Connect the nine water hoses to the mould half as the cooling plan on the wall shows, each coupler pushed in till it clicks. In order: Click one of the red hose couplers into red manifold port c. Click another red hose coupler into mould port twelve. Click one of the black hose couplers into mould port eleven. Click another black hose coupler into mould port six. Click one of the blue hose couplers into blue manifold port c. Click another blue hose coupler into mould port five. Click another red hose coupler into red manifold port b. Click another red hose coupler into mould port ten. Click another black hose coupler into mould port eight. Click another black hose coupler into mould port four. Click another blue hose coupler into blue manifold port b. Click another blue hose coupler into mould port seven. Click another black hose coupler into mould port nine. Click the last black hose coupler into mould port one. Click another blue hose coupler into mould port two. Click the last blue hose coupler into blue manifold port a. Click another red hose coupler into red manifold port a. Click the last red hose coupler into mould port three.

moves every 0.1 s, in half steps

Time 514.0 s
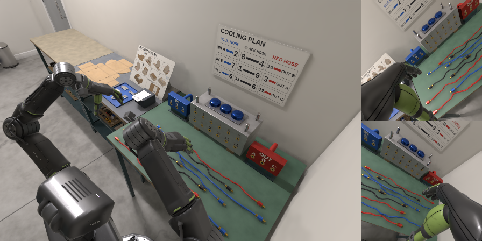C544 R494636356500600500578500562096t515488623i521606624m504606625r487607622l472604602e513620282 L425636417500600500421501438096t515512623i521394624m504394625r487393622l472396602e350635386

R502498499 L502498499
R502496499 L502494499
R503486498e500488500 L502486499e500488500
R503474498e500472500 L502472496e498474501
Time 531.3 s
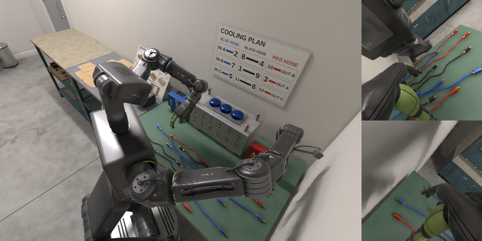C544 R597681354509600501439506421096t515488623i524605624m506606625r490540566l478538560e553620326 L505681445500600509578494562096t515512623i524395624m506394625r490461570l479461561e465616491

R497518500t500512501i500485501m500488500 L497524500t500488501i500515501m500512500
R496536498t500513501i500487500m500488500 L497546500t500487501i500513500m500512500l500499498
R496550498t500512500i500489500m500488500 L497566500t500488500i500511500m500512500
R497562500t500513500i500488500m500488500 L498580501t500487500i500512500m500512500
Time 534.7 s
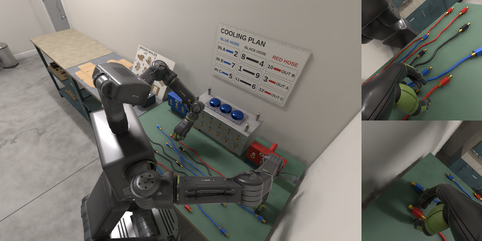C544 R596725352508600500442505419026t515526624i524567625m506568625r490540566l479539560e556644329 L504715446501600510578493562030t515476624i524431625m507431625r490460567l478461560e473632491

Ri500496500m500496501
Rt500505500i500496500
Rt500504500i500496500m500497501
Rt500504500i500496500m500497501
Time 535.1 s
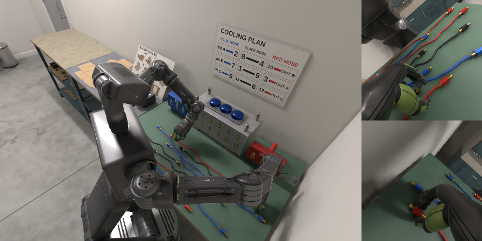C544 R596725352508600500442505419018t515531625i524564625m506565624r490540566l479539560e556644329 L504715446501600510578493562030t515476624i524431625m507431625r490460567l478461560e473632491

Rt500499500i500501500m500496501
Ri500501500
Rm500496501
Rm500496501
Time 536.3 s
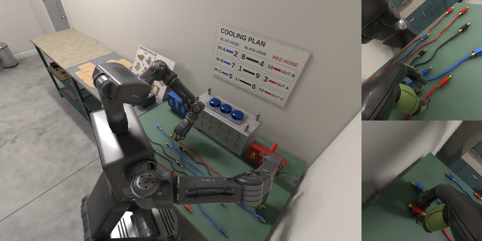C544 R596726352509600500441505419009t516536623i524562625m507560624r490540561l479539555e556644329 L504715446501600510578493562030t515476624i524431625m507431625r490460567l478461560e472632491

Rr500501497l500500498
hold
hold
Rr500501498l500501498
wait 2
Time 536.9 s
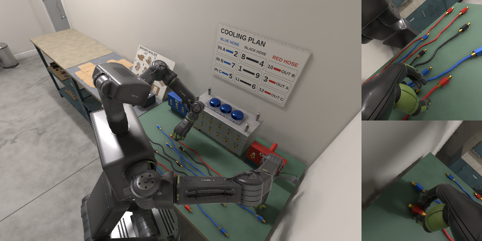C544 R596726352509600500441505419009t516536623i523562625m507560624r490541557l479540552e556644329 L504715446501600510578493562030t515476624i524431625m507431625r490460567l478461560e472632491

R498490501r500501499l500501499
R498472501
R497450500t502523491i498489497m499490496l500501499
R496436498t501518494i499492498m499492497r499501499
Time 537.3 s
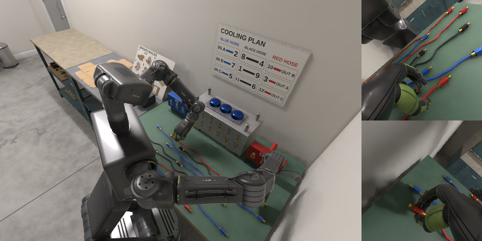C544 R596721352509600500442505419010t516536623i523562625m507560624r490542556l478541551e556641328 L505715446500600510578494562030t515476624i524431625m507431625r490460567l478461560e472632491

R496424498l500501500e498458490
R496416498i499491497e497450495
R497418500e495456496
R497426500
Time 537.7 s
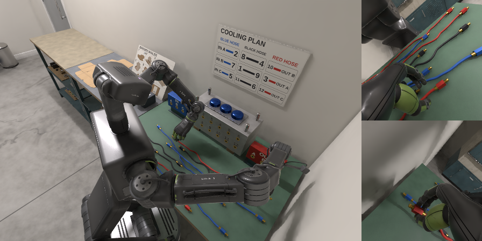C544 R596702352509600500442506419010t516536624i524562625m506560625r490543556l478542551e555631325 L504715446501600510578494562030t515476624i524431625m507431625r490460567l478461560e473632491

R498436501
R497448500
R497462500
R497470500
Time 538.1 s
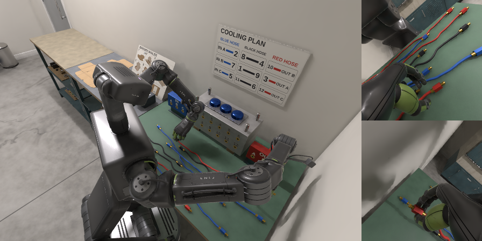C544 R596692352509600500442505419010t516536624i524562625m506560625r490543556l478542551e554626323 L505715446501600510578493562030t515476624i524431625m507431625r490460567l478461560e473632491

hold
R497494500
hold
hold
L488502504500506500500
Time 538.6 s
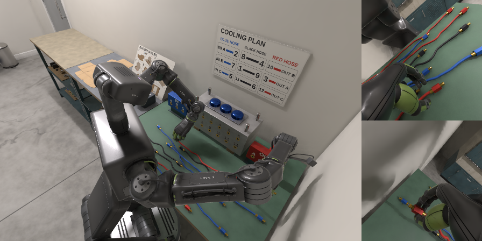C544 R596691352509600500442505419010t516536624i524562625m506560625r490543556l478542551e554625323 L505715446501600510578493562030t515476624i524431625m507431625r490460567l478461560e473632491

L477510509499510498500
L475520510499510498500
L481528508500508500500
L491532504500506500500
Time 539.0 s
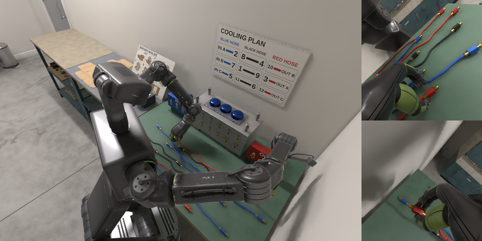C544 R596691352509600500442505419010t516536624i524562625m506560625r490543556l478542551e554625323 L500720448502600509583493556030t515476624i524431625m507431625r490460567l478461560e471634493

L496532501
L497526500
L498518501
hold
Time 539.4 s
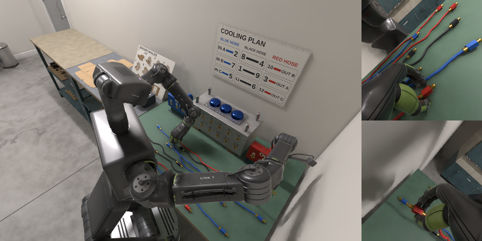C544 R596691352509600500442505419010t516536624i524562625m506560625r490543556l478542551e554625323 L500724448501600509583494555030t515476624i524431625m507431624r490460567l478461560e472637492

L498508501m499499501
hold
Li500499501
L500508500t500495500i500503501m500503501
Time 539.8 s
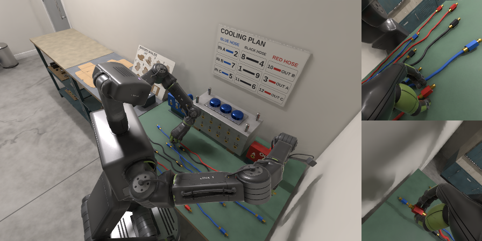C544 R596691352509600500442505419010t516536624i524562625m506560625r490543556l478542551e554625324 L500724448501600509583495555029t515476624i523431625m506432624r490460567l478461560e472637492

L500506500
Lt500495500i500505500m500504501
Lt500495500i500507500m500504501
Lt500496500m499504501
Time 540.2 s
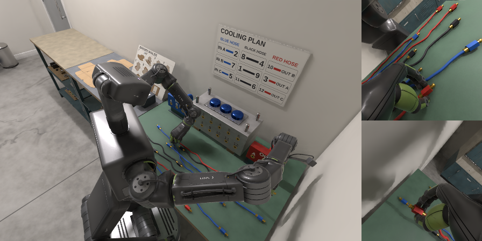C544 R596691352509600500442505419010t516536624i524562625m506560625r490543556l478542551e554625324 L500724447501600508583495555020t515470625i524437626m507434625r490460567l478461560e472637492

Lt500498500i500507500m499505501
Lt500501500i500501499m499505500
Lm500505500
Lm500505500
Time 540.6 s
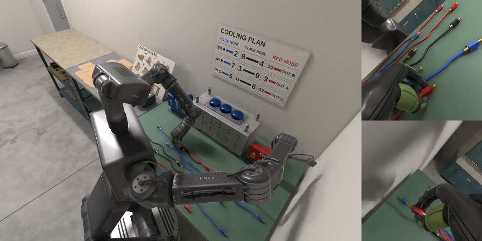C544 R596691352509600500442505419010t516536624i524562625m506560625r490543556l478542551e554625324 L500724447501600509583494555017t515471625i524438626m506441625r490460567l478461560e472637492

hold
Lm500504501
Lt501487497i499505499m500502499r500500498l500500499
Lt502476492i498510497m500506497r500500497l501500497
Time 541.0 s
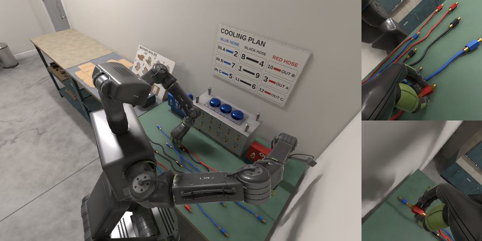C544 R596691352509600500442505419010t516536624i524562625m506560625r490543556l478542551e554625324 L500725447501600509583494555014t515470625i524439625m506444625r490460566l478461560e472637492

Lt503469487i498514495m499510494
L500504503t502473489m499512494r500500497
Lt503473488i498514495r500500497l501500497
hold
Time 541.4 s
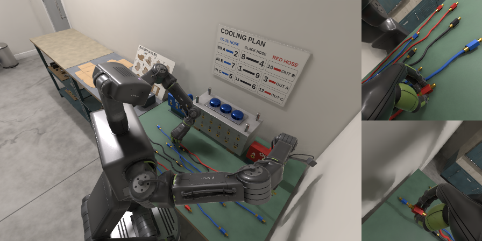C544 R596691352509600500442505419010t516536624i524562625m506560625r490543556l478542551e554625324 L500725447501600509583494555010t515466624i524440625m506443624r490460562l479461556e472637492

Lt503472488i498515495m500513494r500500497
Lr500500497l500500498
hold
Lt503471488i497515495r500499497l500500498
